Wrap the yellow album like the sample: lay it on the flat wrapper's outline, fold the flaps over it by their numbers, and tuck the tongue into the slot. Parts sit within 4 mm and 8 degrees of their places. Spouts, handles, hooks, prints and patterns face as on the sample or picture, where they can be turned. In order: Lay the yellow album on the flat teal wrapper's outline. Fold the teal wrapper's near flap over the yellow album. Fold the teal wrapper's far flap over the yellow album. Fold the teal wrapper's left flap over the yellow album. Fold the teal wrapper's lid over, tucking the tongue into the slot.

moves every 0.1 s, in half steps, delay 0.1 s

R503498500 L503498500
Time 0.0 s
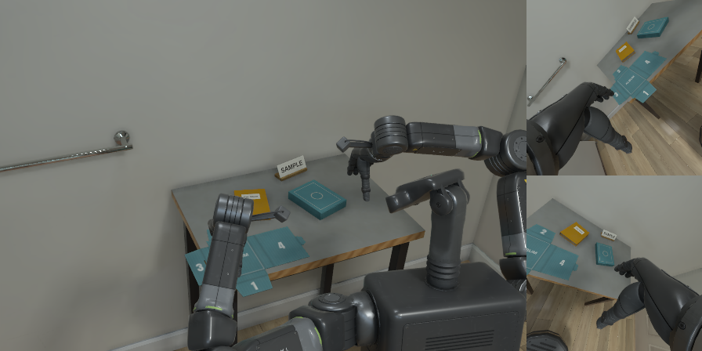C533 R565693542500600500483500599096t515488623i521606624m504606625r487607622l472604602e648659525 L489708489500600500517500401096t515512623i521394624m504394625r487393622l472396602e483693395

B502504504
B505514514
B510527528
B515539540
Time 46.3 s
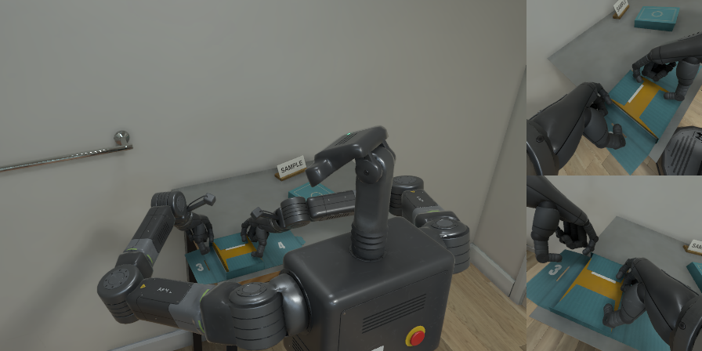C533 R495760554466593484458500591037t516511612i515582613m506543574r490540566l479539559e600710553 L467756548537591480501479402027t516482607i516423608m506456575r490460566l479461559e430711457

L470496459497426519500
L474500460495426517500
Rt496502501 L483502465495432514500
Ri499501500 L486510468492436512500
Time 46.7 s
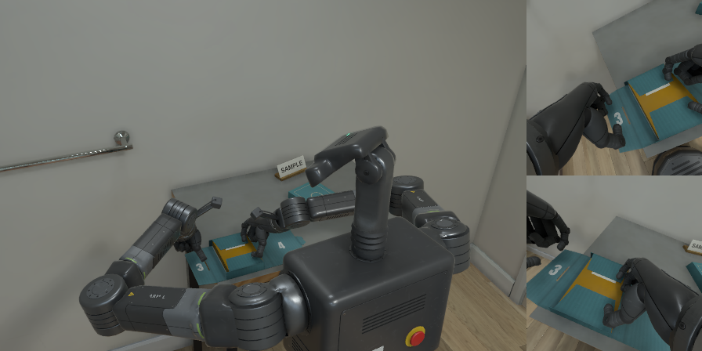C533 R495760554466593484458500591037t516511612i515582613m506543574r490540566l479539559e600710553 L462755541532594495545480413027t516482607i516424608m506456575r490460566l479461559e427709449

Rt496503501 L490518469489438512500
L492524471486438512500
R501520501 L496526475486444509500
L498524479488454508500e513508528
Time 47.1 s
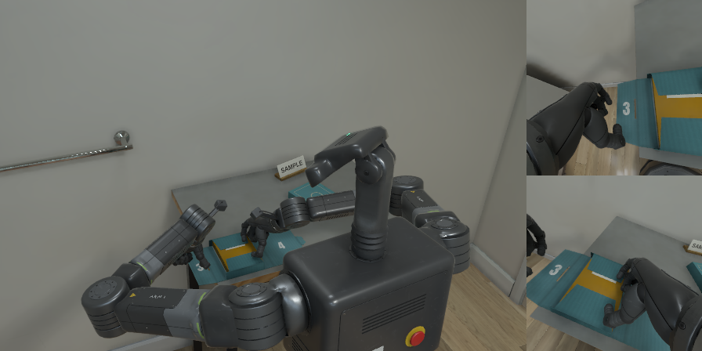C533 R495760554466592484458500591037t515511612i515583613m506543574r490540566l479539559e600710553 L459760534525597501581479445027t516482607i516424608m506456575r490460566l479461559e428711451

Rt497503501i500500501 L499520486490468505500
L500510494494482503500
Rt497504501 L501504499
hold
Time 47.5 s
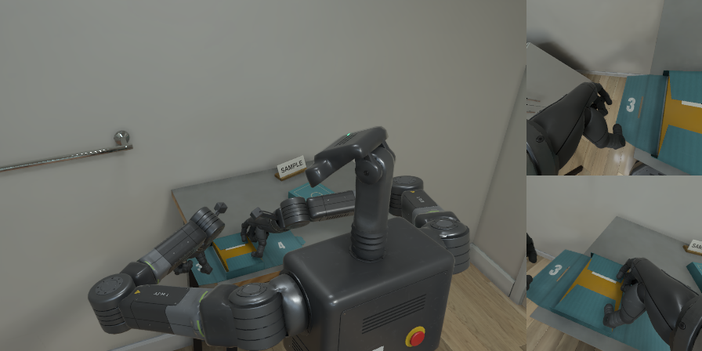C533 R495760554465593484458500591037t515511612i515582613m506543574r490540566l479539559e600710553 L459762532523597501589480460027t516482607i516424608m506456575r490460566l479461559e429712454

L500500500497500500500
hold
L499500501500500500500
hold
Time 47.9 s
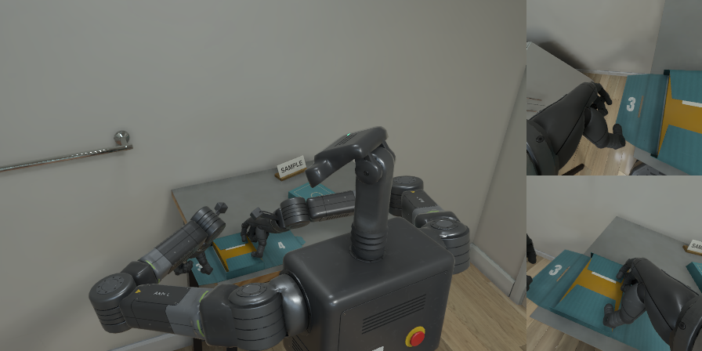C533 R495760554465593484459500591037t515511612i515582613m506543574r490540566l479539559e600710553 L459763531522597499589479460027t516482607i516424608m506456575r490460566l479461559e429712454

Rt497505501
Ri500500501 L501502501
R501522501499502499500 L503508503
R501522501497502497500 L503512506
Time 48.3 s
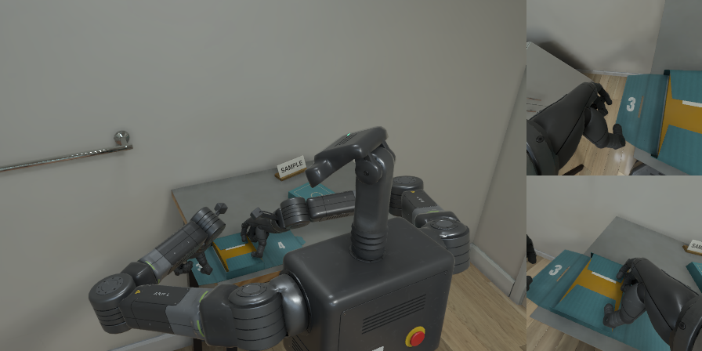C533 R495760554465592484459500591037t515511612i515582613m506543574r490540566l479539559e600710553 L459763531522597500589479460027t516482607i516424608m506456575r490460566l479461559e429712454

L506516508
R501522501t497505500 L509516508
Ri500501501 L512510508
L513502506
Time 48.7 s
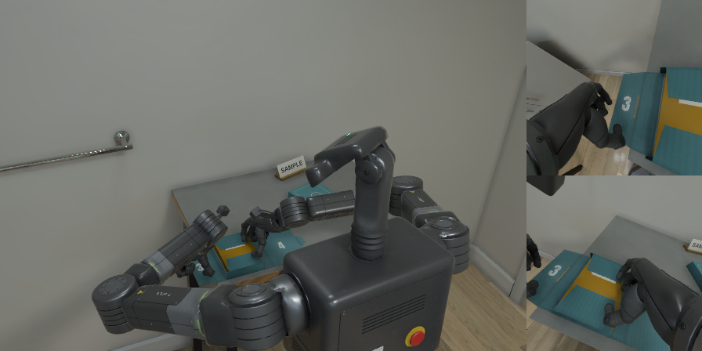C533 R495760555466592484459501591035t515512612i515581613m506543574r490540566l479539559e600710553 L461766533523597500589479460027t516482607i516424608m506456575r490460566l479461559e431714456

L510500504
L507500504
Ri499502502 Li500501500
Ri499503502
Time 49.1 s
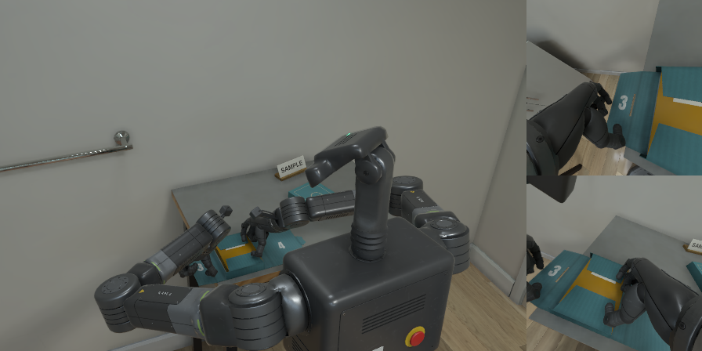C533 R495760555466593484459501591034t515513611i515581613m506543574r490540566l479539559e600710553 L462766533522597500589479460028t516482607i516422608m506456575r490460566l479461559e431715457

Li500503500
Rt498503501 L503498503500502500500
Ri500504502
Li500503499
Rt498502501 L503496503i501504499
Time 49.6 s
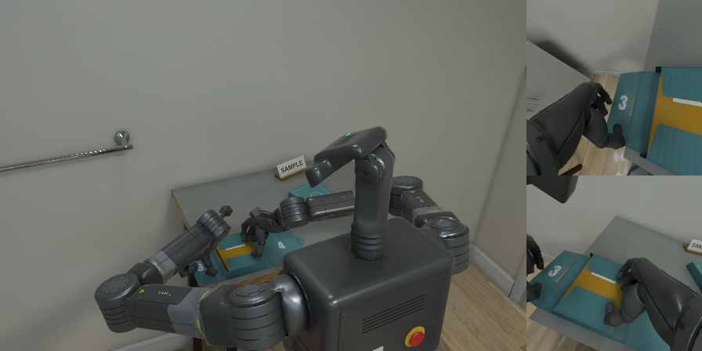C533 R495760555466593484459500591033t514514611i515581613m506543574r490540566l479539559e600710553 L462766533522598500589480460028t516482607i516422608m506456575r490460566l479461559e431714457

Rt498501501 L503490503i501504498
Ri499505502 L504482504
Rt497501501 L507474504
Rt497500501 L512470505i501504499
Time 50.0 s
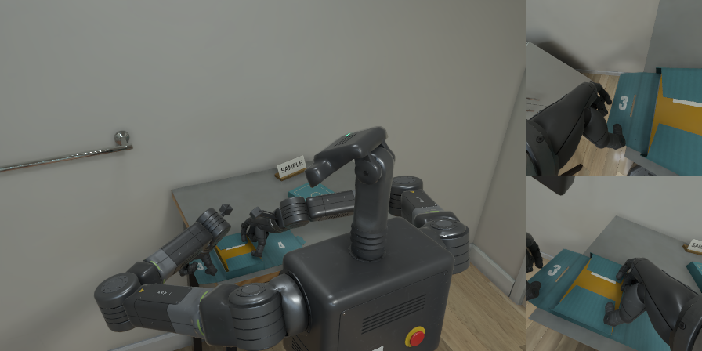C533 R495760555466593484459501591033t514514611i515581613m506543574r490540566l479539559e600710553 L462764533522598500589480460027t516482607i516423607m506456575r490460566l479461559e431713457

L517470508
Ri499506503 L520472510
L523474510
Rt497499501 L522482509
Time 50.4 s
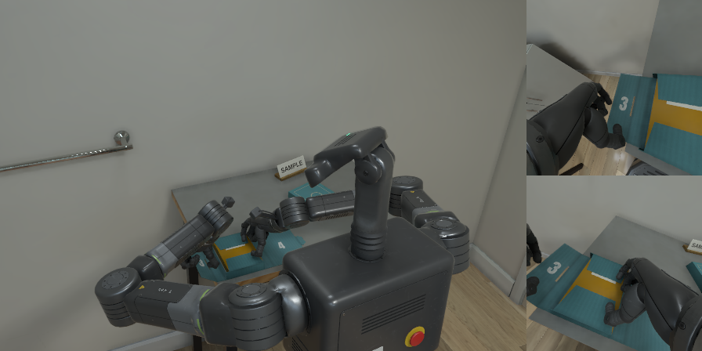C533 R495760555466593484459500591033t514514611i515581613m506543574r490540566l479539559e600710553 L464759534522598500589480460027t516482607i516424607m506456575r490460566l479461559e432712459

Ri499507502 L517488508
Rt497499500 L509492505i499499501
Ri499508502 Li499498501
Rt497498500 Li499497501
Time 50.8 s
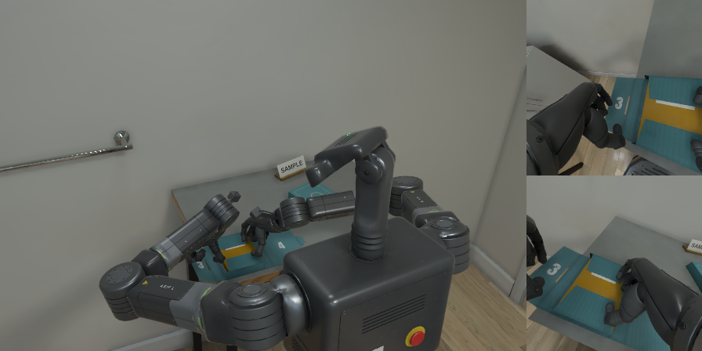C533 R495760555465592484459500591033t514514612i515581613m506543574r490540566l479539559e600710553 L468756536522597500589479460025t516482607i517427607m506456575r490460566l479461559e433711462

hold
Ri499509502 Li500499500
L497500500501502499500
Rt496497501 L492500500506508497500e489492482
L482504502511518494500
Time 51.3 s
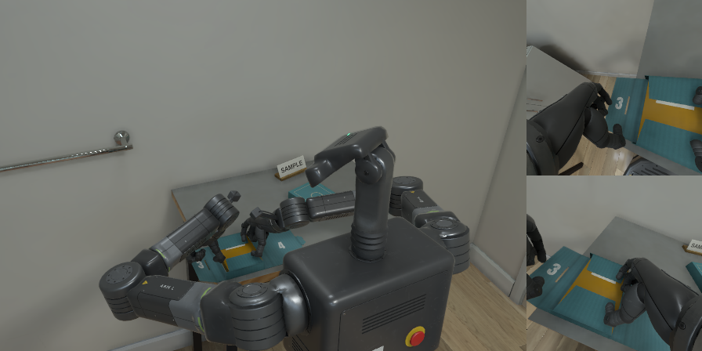C533 R495760555465592485459500591034t514513611i515581613m506543574r490540566l479539559e600710553 L467756536523597500589479458027t516482607i516424608m506456575r490460566l479461559e432711460

Ri499510502 L470506503519530491500
L462512503525540488500
Rt496497500 L462514503528544487500
Ri499510502 L463518505531546487500
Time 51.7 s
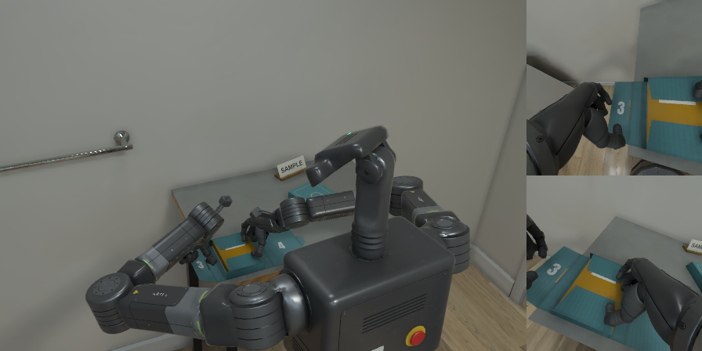C533 R495760555465592485459500591034t514513611i515581613m506543574r490540566l479539559e600710553 L463757536529596506578480441027t516482607i516424607m506456575r490460566l479461559e428711450

Rt496496500i499510502 L465520506532546486500
L466526507532548486500
Ri499510502 L469530513529546486500
L477534517526536489500
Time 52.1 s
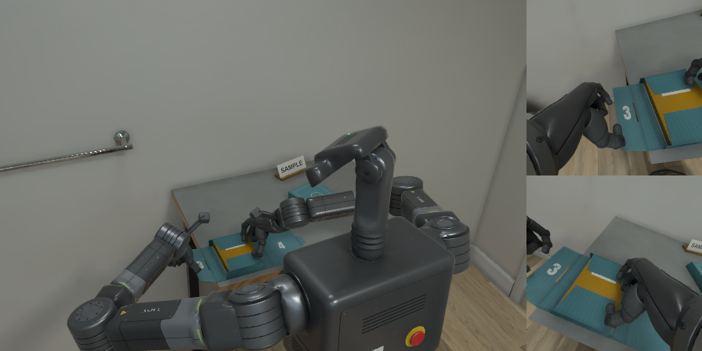C533 R495760555465592485459500591035t513512611i515582613m506543574r490540566l479539559e600710553 L456761537541590514553490416027t516482607i516424607m506456575r490460566l479461559e424712435

Ri499510502 L494534519519520491500e503510497
Rt498497500 L511528518508508494500
Rt498498500i499511502 L528510520503504497500
L538496521
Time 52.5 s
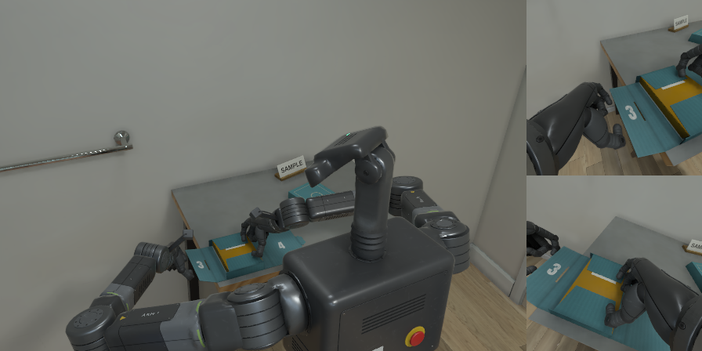C533 R495760555465593485459500591035t513512610i515582613m506543574r490540566l479539559e600710553 L455767541550585518536499407027t516482607i516424607m506456575r490460566l479461559e425714434

L545492519
Rt499499500 L543492518504500501500
Rt499498500 L535490515512504505500
L525486512523510510500
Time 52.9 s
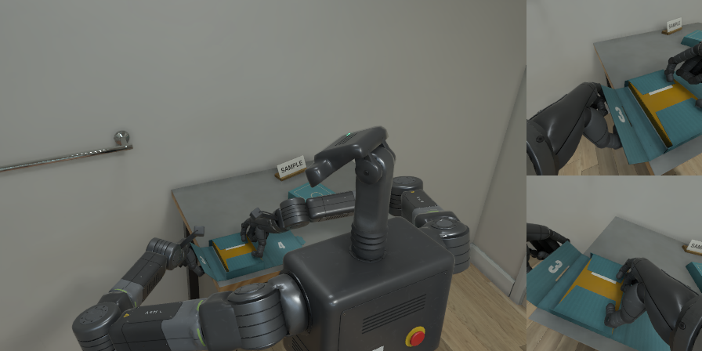C533 R495760555465593485459499591035t513512610i515582613m506543574r490540566l479539559e600710553 L463766545550585520536501407027t516482607i516424607m506456575r490460566l479461559e426717437

L522482509532518518500
Rt500498500 L526482507538526524500
L527484509534532523500
Rt500497500 L530492509525534517500e492476515
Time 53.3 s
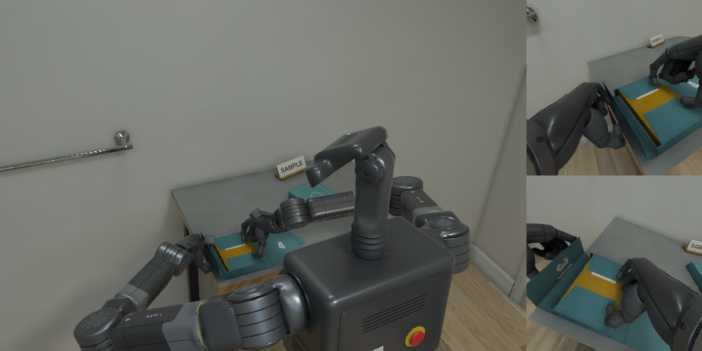C533 R495760555465593485459499591036t513512610i515582613m506543574r490540566l479539559e600710553 L468762547542585533520526406027t516482607i516424607m506456575r490460566l479461559e426718435

L527498511512528511500e490462529
Rt500498500 L525502512499520504500e493460537
L517506511487512502500e497470536
Rt501498500 L512510508483506501500i500500501e501480531
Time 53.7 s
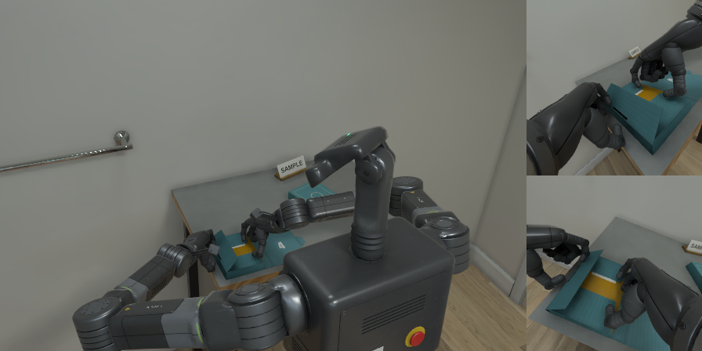C533 R495760555465593485459499591037t513510610i515583613m506543574r490540566l479539559e600710553 L473762549542586530502533406027t516482607i516425607m506456575r490460566l479461559e425711442

Ri498510502 L506512505484500499500
L503510503487498499500
Li499498502
hold
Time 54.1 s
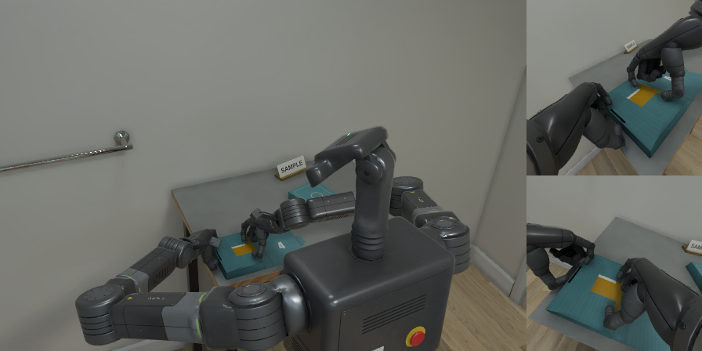C533 R495760554465593485459499591039t514509610i515583613m506543574r490540566l479539559e600710553 L474762549542588523501525403026t516482607i517425606m506456575r490460566l479461559e425709444

hold
R506510503497500497500t501498502i498512505 L501514499i499498503
R510500504499498499500 L503516497
R517488508501492499500 Li499497503
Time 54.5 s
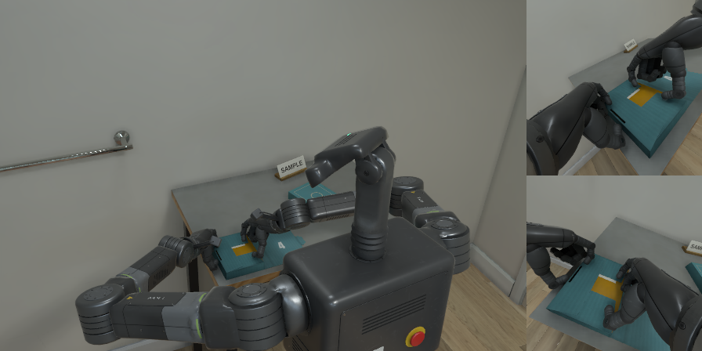C533 R495759554465593486458498591041t515508611i515585615m506543574r490540566l479539559e600710553 L474763549542588523501525403026t516482607i516425606m506456575r490460566l479461559e425709444

R528480514501484499500t500502502 L503516497
R538478521506468497500t500502502i500501500e551460506 Li499497504
R547484526508452494500t500502503i501492499e558450504
R552492529511440491500i502490498e560448503
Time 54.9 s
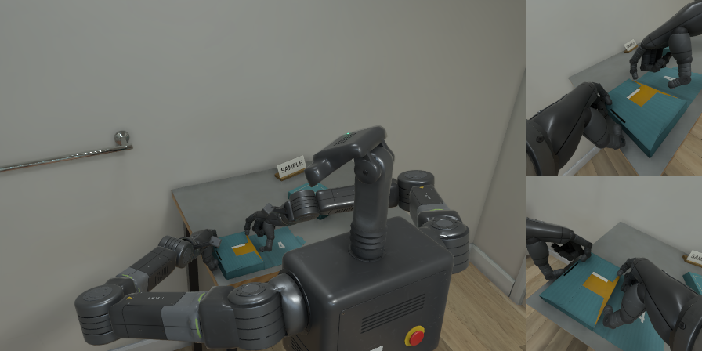C533 R501756557469594484444496583044t515509613i513594618m506543574r490540566l479539559e607706554 L474763549542588523501525403026t516482607i517425606m506456575r490460566l479461559e425709444

R554496530511436491500e550440502
R552496529511436494500i501496499e538442500 Li498496504
R549494529511440494500
R548498525511442494500
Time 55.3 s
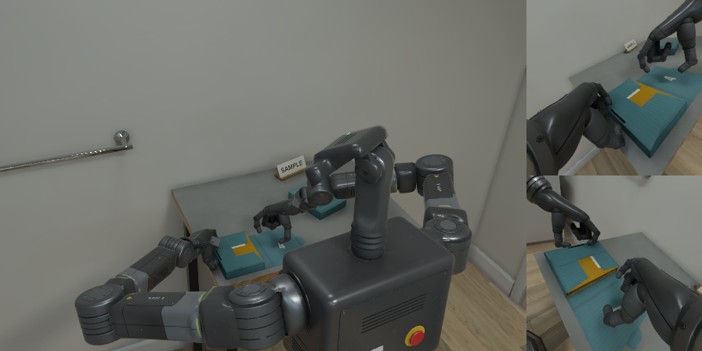C533 R513755564484597481412495547039t515510615i515584616m506543574r490540566l479539559e619693554 L474762549542588523501525403026t516482607i516425607m506456575r490460566l479461559e425709444

R546500521511438497500 Li498495505
R546504518513436498500
R547508516516434501500 Li498494505
R549514515516434501500
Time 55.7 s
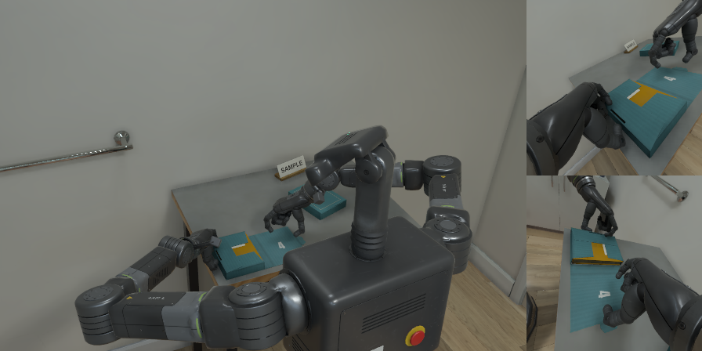C533 R522756568493598484401494511039t515510615i515584616m506543574r490540566l479539559e622694553 L474762549542588523501525403026t516482607i516425607m506456575r490460566l479461559e425709444

R547520513517432502500
R544522511517434502500
R537522510517442502500e490514502 Li498493504
R530520509514452502500e490506502
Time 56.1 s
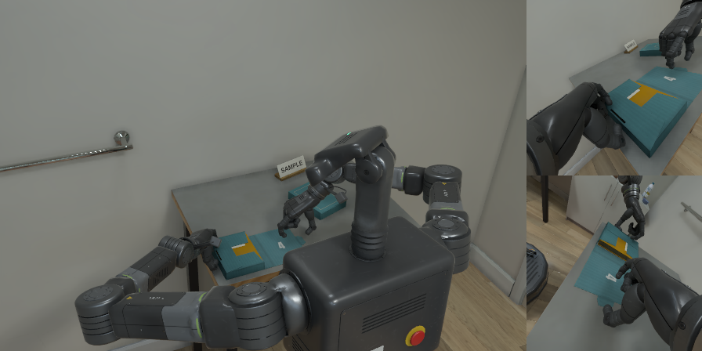C533 R531760571496600493406494466039t515510615i515584616m506543574r490540566l479539559e623700552 L474762549542588524501526403026t516482607i516425608m506456575r490460566l479461559e425709444

R519514506509468502500
R509506502504484501500
R503502500 Li498493504
hold
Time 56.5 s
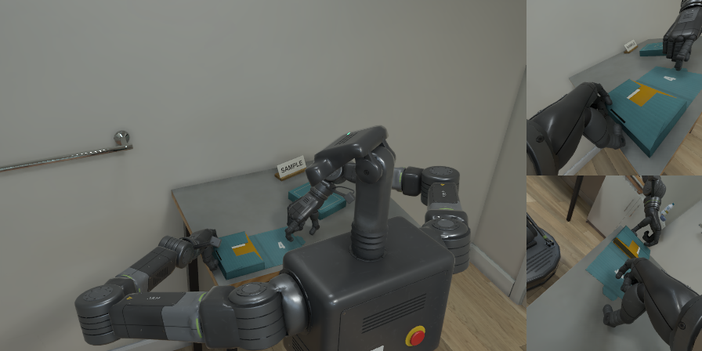C533 R535762571496600498415496448039t515510615i515584616m506543574r490540566l479539559e622701552 L474762549542588524501526403027t516482607i516425607m506456575r490460566l479461559e425709444

Li498492504
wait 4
R497502503
hold
hold
hold
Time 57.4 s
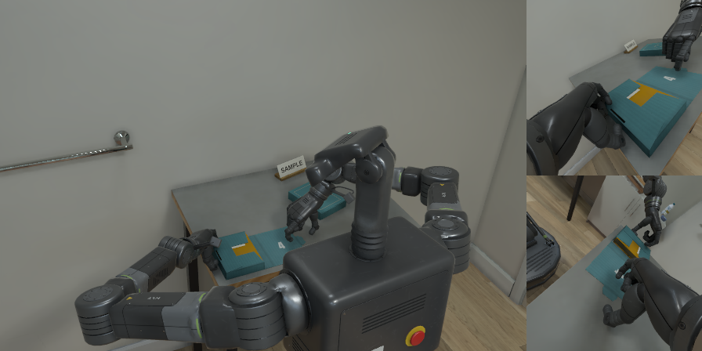C533 R534762572496600498415496448039t515510615i515584616m506543574r490540566l479539559e621702552 L474762549542588524501526403027t516482607i516424607m506456575r490460566l479461559e425709443

R500508500t500503496i500497496 L503516497
R499516499t500505493i500495493 L503516494
R494526497t500505493i500495493 L503516494i498492503
R493526496t501504495i501496495
